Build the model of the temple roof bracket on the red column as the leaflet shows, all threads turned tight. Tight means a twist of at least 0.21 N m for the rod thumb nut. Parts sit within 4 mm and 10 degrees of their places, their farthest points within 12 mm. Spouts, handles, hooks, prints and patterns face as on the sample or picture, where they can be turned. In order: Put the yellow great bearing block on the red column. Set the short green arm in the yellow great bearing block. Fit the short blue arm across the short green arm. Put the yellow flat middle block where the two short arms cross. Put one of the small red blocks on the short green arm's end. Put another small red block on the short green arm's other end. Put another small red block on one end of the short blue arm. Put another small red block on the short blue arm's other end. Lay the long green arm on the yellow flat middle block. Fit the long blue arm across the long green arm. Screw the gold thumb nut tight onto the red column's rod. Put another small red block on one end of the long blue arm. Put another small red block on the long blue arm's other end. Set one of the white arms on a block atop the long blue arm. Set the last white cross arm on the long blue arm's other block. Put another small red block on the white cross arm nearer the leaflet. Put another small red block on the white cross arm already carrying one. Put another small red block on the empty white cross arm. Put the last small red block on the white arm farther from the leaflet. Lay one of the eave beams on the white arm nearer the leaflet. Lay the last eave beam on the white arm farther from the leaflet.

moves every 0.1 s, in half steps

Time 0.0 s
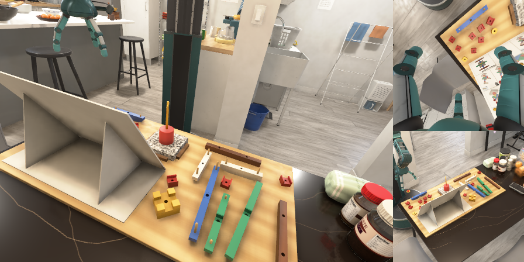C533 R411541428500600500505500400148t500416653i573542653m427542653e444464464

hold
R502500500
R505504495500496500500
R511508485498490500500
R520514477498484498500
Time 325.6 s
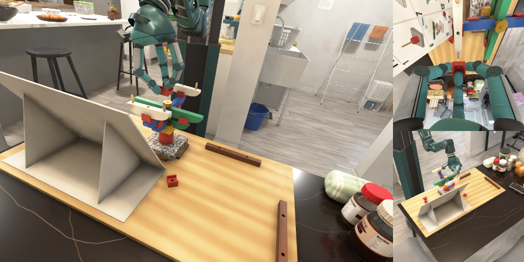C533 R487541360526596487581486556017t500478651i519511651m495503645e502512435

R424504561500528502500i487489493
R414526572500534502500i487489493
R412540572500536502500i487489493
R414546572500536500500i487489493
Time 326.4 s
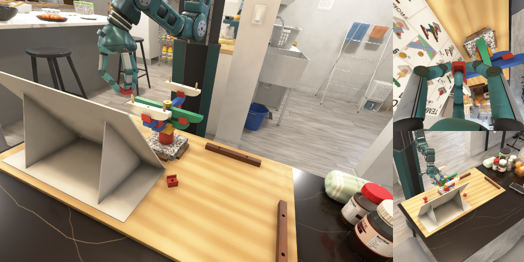C533 R454558386518595475598485514017t500478651i519511651m495503645e499517454

R451602540500522500500i487489493
R465612527500516500500i487489493
R479616518500510500500i487489493
R491614508i487489493
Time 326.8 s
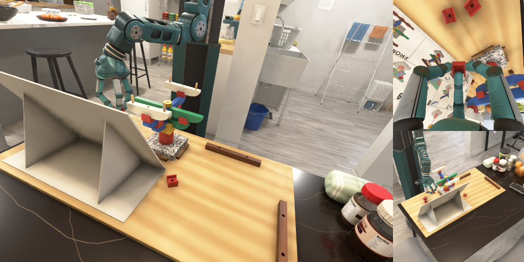C533 R446580392516595473599484502017t500478651i519511651m495503645e499517457

R498600502i487489493
R500582500498500502500i487489493
R500562498i487489493
R500548500i487489493
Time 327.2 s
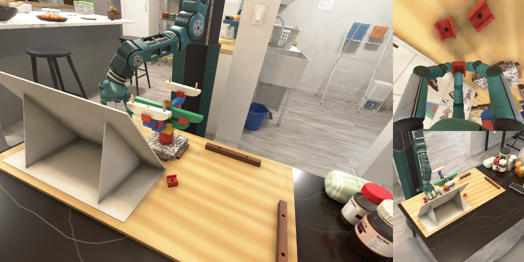C533 R446598393515595473599485502017t500478651i520511651m495503645e497517454

R502530500i487489493
Ri487489493
Ri487489493
R500500500i487489493
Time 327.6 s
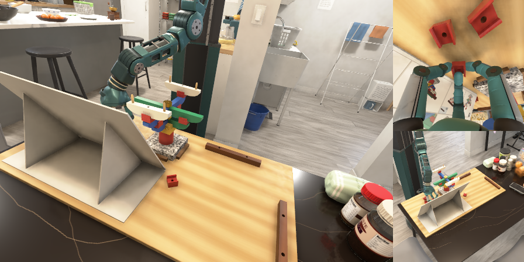C533 R446601393515595473599485502017t500478651i520511651m495503645e496516453

Ri487489493
Ri487489493
R500504498500502500500i487489493
R501512496498504502500i487489493
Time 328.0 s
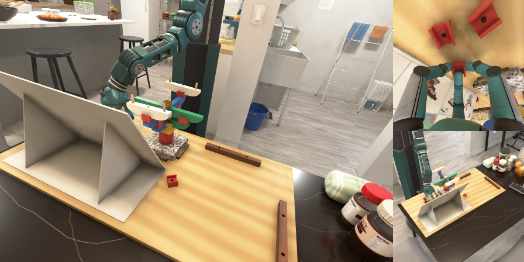C533 R446602393514595473599485501017t500478651i520511651m495503645e495516453

R503516495i487489493
R502514498i487489493
Ri487489493
Ri487489493
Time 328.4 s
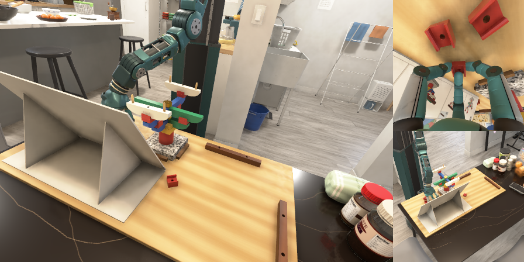C533 R446604392513595472599486500017t500478651i520511652m495503645e495516452

Ri487489493
Ri487489493
Ri487489493
R500502500t500506498i493494497
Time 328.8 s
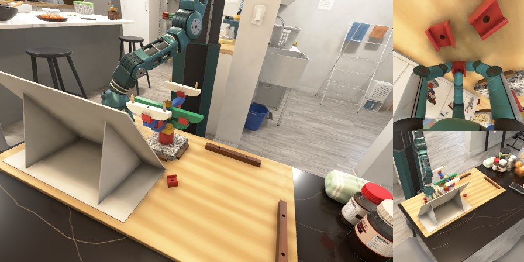C533 R446604392513595472599486500017t500478651i520511652m495503645e495516452

Rt500501500i499500500
Rt500499500i501500500m499501500
Rt500498500i501501500
Rt500498500i502501500m497502501
Rt500498500i503502500m497502501
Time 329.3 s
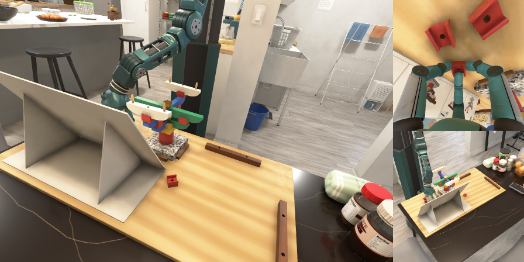C533 R446604392513595472599486500021t500476652i521512652m493504645e495516452

Rt500493500i506504500m488507504
Rt500492500i508504501m486508505
Rt500491501i508505501m486508505
Rt500493501i508504502m491505503
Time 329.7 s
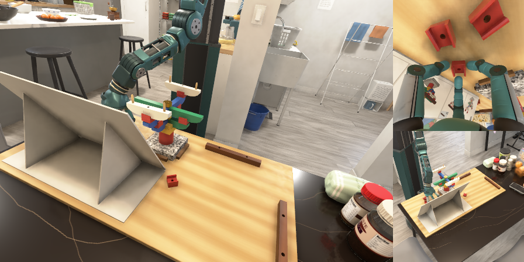C533 R446604392513595472599486500038t500470651i525514651m480511650e495516452

Rt500494501i507504502m494503502
Rt500498501i502501501m498501501
Rt500504500i496498500m504497499
Rt500510498i490494497m511494496
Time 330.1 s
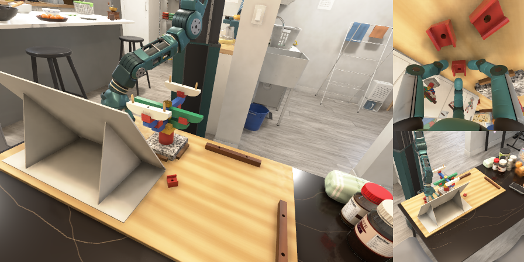C533 R446604392513595472599486500040t500469652i525514651m478513651e495516452

Rt500513496i485492495m514492494
R502490500t500498501i503502502m494503502
R500468498i508505503
R500450498t500493503i509505503
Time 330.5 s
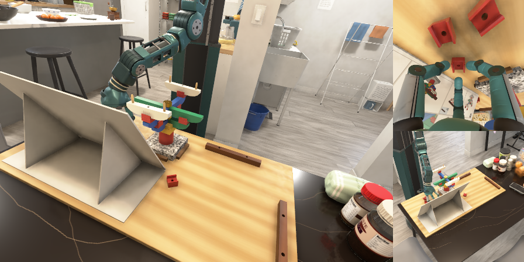C533 R446601392513595472599486500040t500470652i525514652m477513652e496516453

R500464502t500498501i504502501
hold
R500500500
Ri499500500
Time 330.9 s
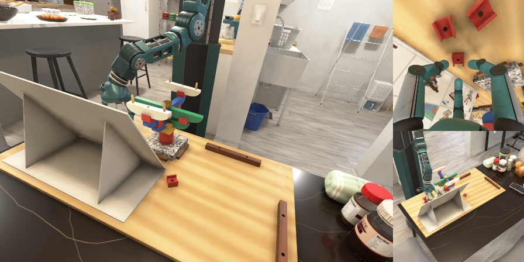C533 R446597392513595472599486500044t500469653i527516653m474515652e497517454

R500498500
R500480502
R500458502
R500428500
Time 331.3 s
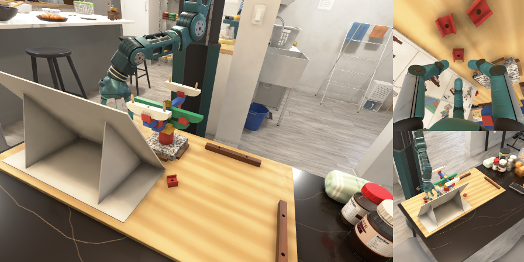C533 R446592392513595472599486500044t500469653i526515653m474515652e498517456

R500406500500502500500
R500392498503518495500
R502392500508538488500
R500408498513562483500
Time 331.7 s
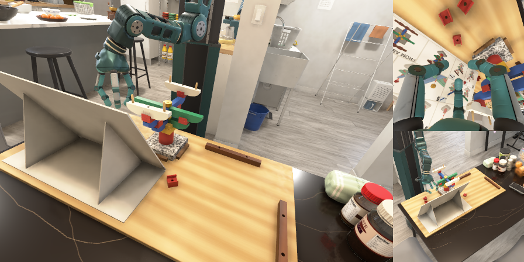C533 R446570393512595472597482482044t500469653i526515653m474515652e499517456

R500432498517578481500
R497454496519586480500
R497470496517586481500
R482480483509588484500
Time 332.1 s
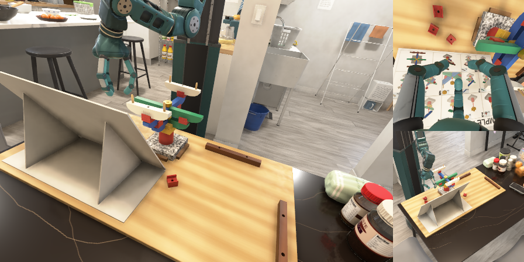C533 R446562392510597476567476430044t500469653i526515653m474515652e493514446

R467486468500588492500
R451492455489588496500
R445500447481586498500
R450504451477586494500
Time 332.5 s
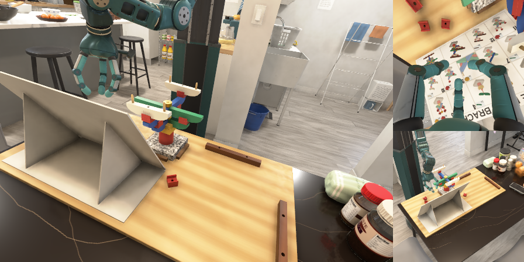C533 R436561382495594466513467407044t500469653i526515653m474515652e484508437

R461506459478586490500
R474508470479586486500
R481508477480586481500
R489508488485586476500
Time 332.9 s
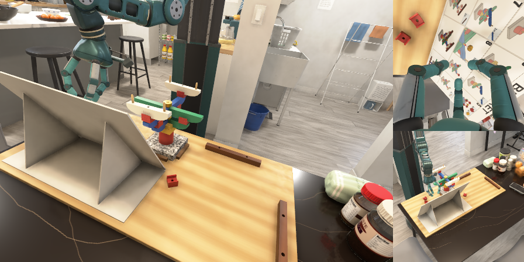C533 R430562376482590460455456422044t500469653i526515653m474515652e478505434

R497506494489586474500
R505506505492584469500
R512506512496584466500
R520506521501582463500
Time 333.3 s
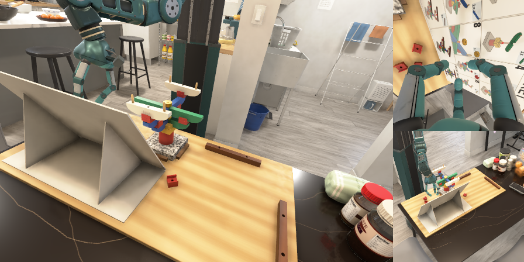C533 R432563377480592467412469465044t500469653i526515653m474515652e475504435

R528506529507582462500
R537508542515580460500
R544510551519578460500
R549516556523578463500
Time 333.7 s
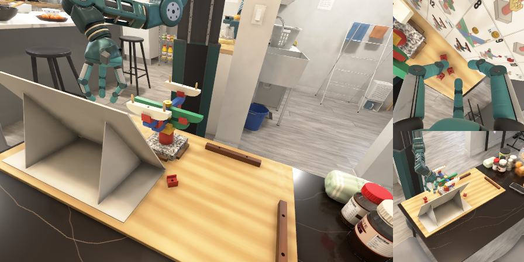C533 R440565386493599485402496518044t500469653i526515653m474515652e476506440

R547522554525580471500
R532532537519582482500
R513546516511586492500
R503570504506576499500
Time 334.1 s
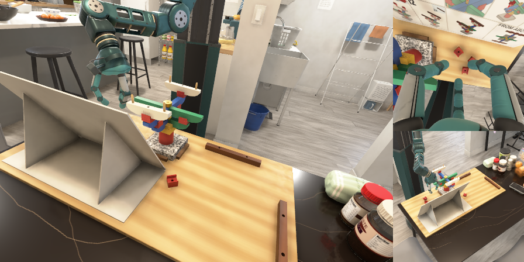C533 R445573393501600498428502569044t500469653i526515653m474515652e483511447

R500592500504560501500
R500594500502536502500
R498580500
R498558500
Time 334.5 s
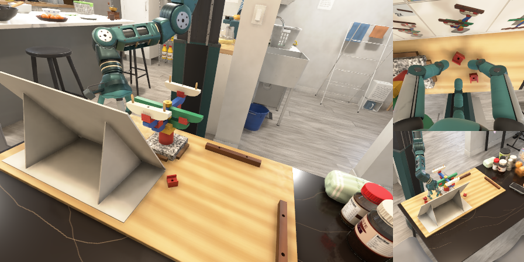C533 R445591393501600500445500583044t500469653i526515653m474515652e484512448

R498540500
R500520500
hold
R500500500
hold
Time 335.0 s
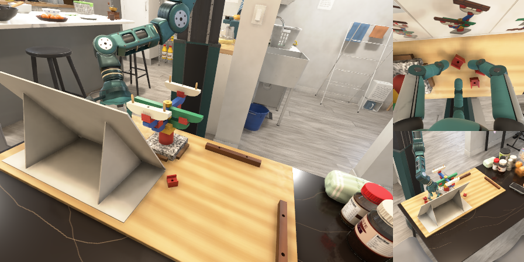C533 R445595393500600500444500583044t500469653i526515653m474515652e483511446

R500502500
R502516498
R504532497500502500500
R504538497
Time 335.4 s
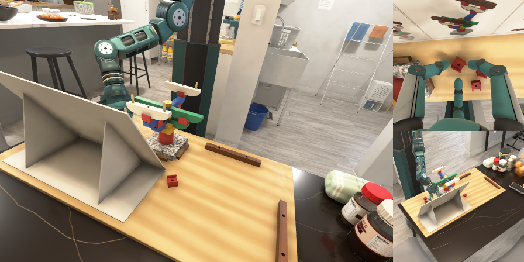C533 R446599393500600500445500584044t500469653i526515653m474515652e481510445

R502534498
R500528498500500500500
R500522500
R500514500
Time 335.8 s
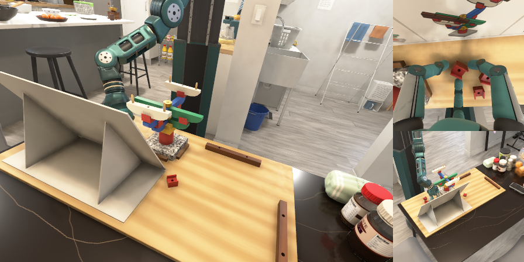C533 R446604392500600500445500584044t500469653i526515653m474515652e477507441

R500508500
R502506502
hold
R500500500
hold
Rt500503500i497499500m502499500
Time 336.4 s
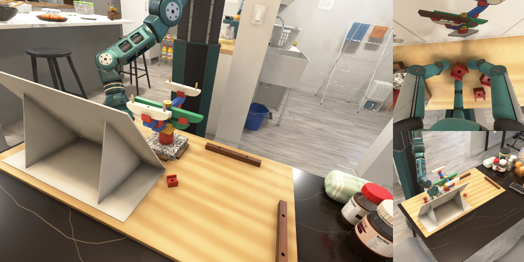C533 R446605392500600500445500584044t500469653i526515653m474515652e476506440

Rt500506500i495497500m504498500
Rt500506500m504498500
Rt500506500i495497500m504498500
Rt500505500i495497500m504498500
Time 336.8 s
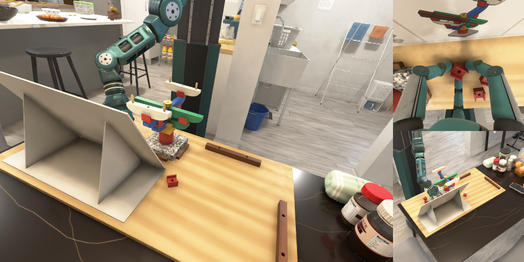C533 R446605392500600500445500584033t500476653i521512653m478513652e476506440

Rm504497500
Rt500503498i496497497m504498498
Rt500501499i497499499m504498499
Rt500501500
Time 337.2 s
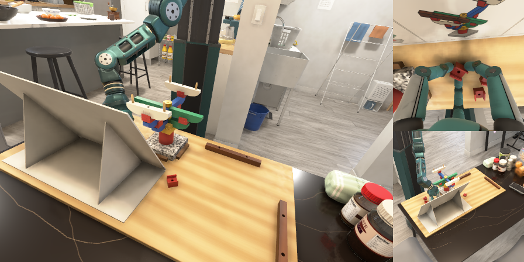C533 R446605392500600500445500584028t500479652i520511653m479512653e476506440

Rt500502500i496498499m504498499
Rt500506498i490494496m509495496
Rt500510496i486492493m513492494
Rt500507496i488493494m512493494
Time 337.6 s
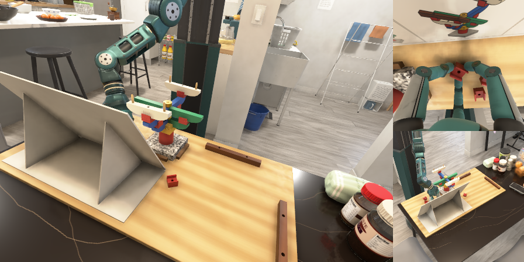C533 R446605392500600500445500584026t500481652i519511653m480512653e476506440

R500498500t500505498i491495496m509495496
R500488500t500501499
R500474500t500502499
R500460500
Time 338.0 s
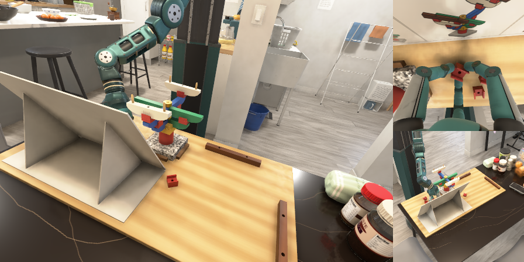C533 R446603392500600500445500584025t500482651i519511653m480512652e478508442

R500450500t500503499i490495496m510495496
R500436500i489495495m511495495
R500424500i489495495m511495495
R502408498i490495495m510495496
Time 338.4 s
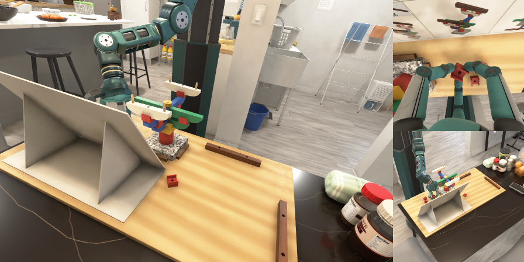C533 R446590392500600500445500583025t500482651i519511653m480511652e484512447

R506396497i490495495m510496496
R512386489500496500500i490495496m510496496
R521384482502490500500i490495496m510496496
R533384471502484500500i489495496m511496496
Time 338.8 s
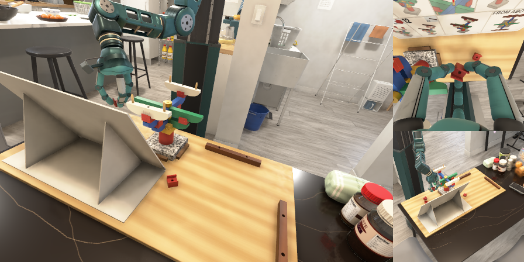C533 R448568391500600500443500582025t500482651i519511652m480511652e488514449

R547392460502480500500i489495495m511496496
R565410445500474498500i489495495m511496496
R577432436500470498500i489496495m511496496
R586450428502466500500i489496496m511496496
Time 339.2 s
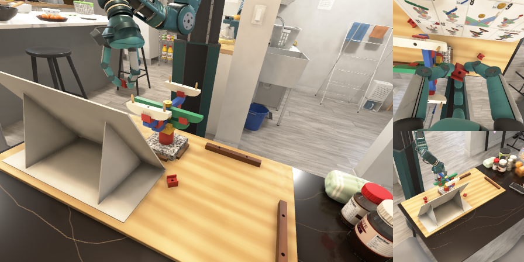C533 R460549381500600500429500571025t500482651i519511652m480512653e488512442

R594464425502464500500i489496496m511496496
R595472425500464500500i489496495m511496495
R592480427500466498500t500502499i489496495m511497495
R579490436500470498500i489496496m510497496
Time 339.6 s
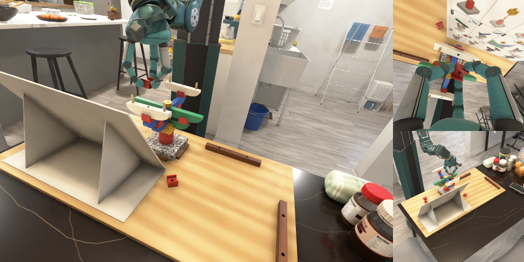C533 R479543366499600501414499551025t500482651i519511652m480512652e492507430

R565502447500476498500i489496495m511497496
R539518470500486500500t500504499i487495495m513496495
R516528489i487495494m513496495
R502522500i487496495m513496495
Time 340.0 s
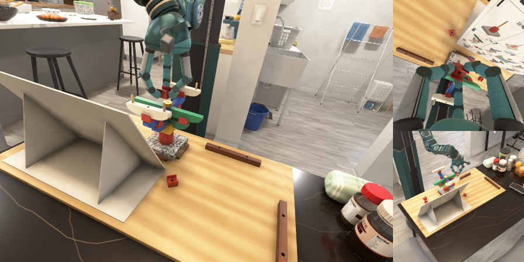C533 R489546358499600502409498541025t500482651i519511652m480512652e495505425

R498510500t500503499i488496495m512496496
Rt500502499i489497495m511497496
R500500500t500501499i489497496m511497496
Ri490497496m510498496
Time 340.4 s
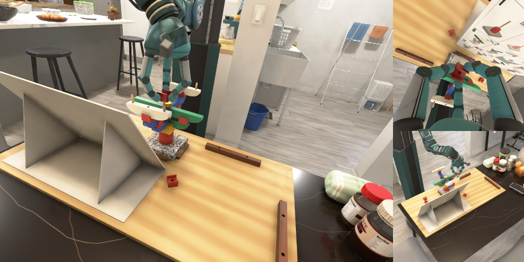C533 R488547358499600501409499541025t500482652i519511652m480512652e495505425

Ri490497496m510498496
Ri489497495m511497495
Rt500503499i487496494m513496495
Rt500504498i486495493m514496494
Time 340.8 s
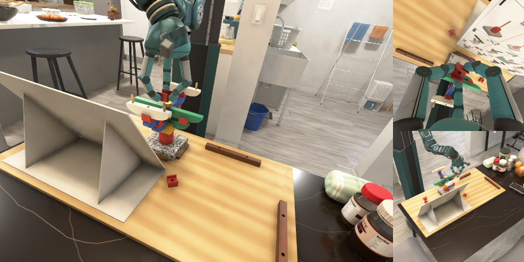C533 R488547358499600501409499541025t500482651i519511652m480512652e495505425

R502506500500502502500t500505498i485495493m515495494
R504510499503502506500i486495494m515495494
R504512501i484495493m516495493
R502510500502500502500i485495493m516495493
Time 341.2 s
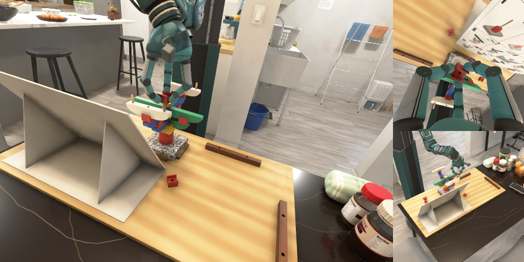C533 R489548358497600502409496542025t500482651i519511652m480511652e495505425

R500512500i485495494m515495494
R500512500i485495494m515495494
R502514500i485496494m515496494
R504516499i485496494m515496494
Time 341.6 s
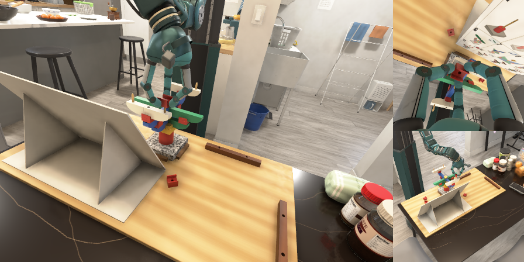C533 R489551358497600503409496542025t500483651i519511652m480511652e496506425

R504512499t500504499i485496494m515496494
Rt500503499i485496494m515496494
Ri485496494m515496494
Ri486496494m514496494
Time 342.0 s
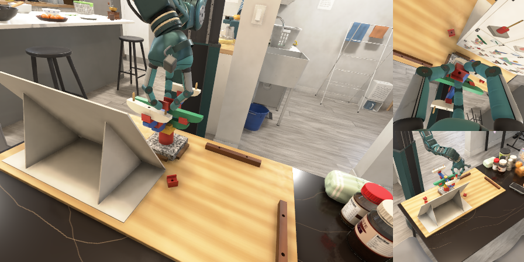C533 R490552358497600503409496542025t500482651i519511652m480511652e496506425

R498504500t500502499i486497494m514497494
R498508500i486497494m514497494
R498516500i486497494m514497495
R498520500t500504499i485496494m515496494
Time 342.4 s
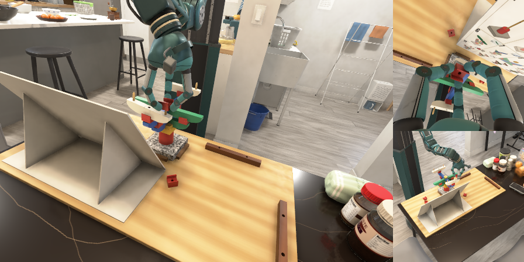C533 R490553358497600503409496542025t500482651i519511652m480511652e496506426

R498522502t500505498i484495493m516495493
R498524502i483495493m517495493
R498526502i484496493m516496494
R498522500i484496493m516496494
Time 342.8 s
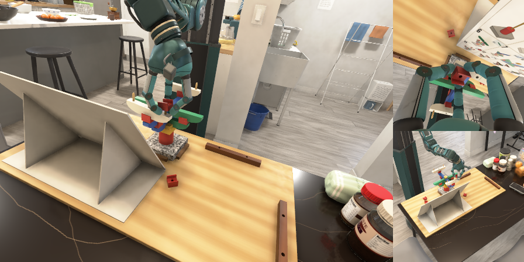C533 R490557358497600503409496542020t500484650i516510651m482510651e496506426

Rt500506498i488493495
R498498498t500499501i498499500m501499500
R498494500
R498492500t500496501i500500501m500500501
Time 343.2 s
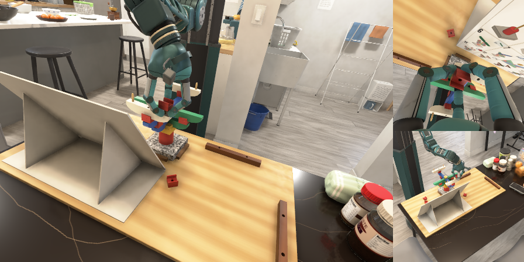C533 R489558358497600503409496542013t500487650i513508650m486508650e496506426

R500492500t500496502i502501501m498501501
R500494500t500496502m498501501
Rt500495502i504503502m497502502
Rt500497501
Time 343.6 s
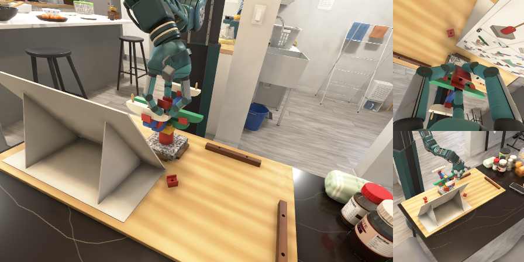C533 R489557358497600503409496542020t500482652i515509651m484510652e496506426

hold
Rt500497500i502501500m498501500
Rt500492500i506504500m494504500
Rt500493500
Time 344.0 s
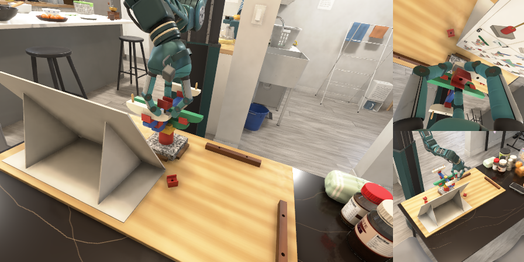C533 R489557358497600503409496542032t500475652i521512653m479512653e496506426

hold
hold
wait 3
R498490500498500498500
R498480500497500496500
